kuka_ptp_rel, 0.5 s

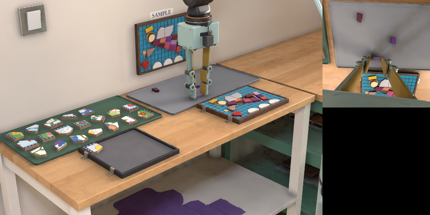R joints -1 29 118 0 33 5, 675 16 34, 0 0 -100, -6 -100 0, 41. Torso joints 28. Camera -598 1236 723, 71 -58 -39, -64 -76 -2

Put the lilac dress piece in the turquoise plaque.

GRIP(21.9)
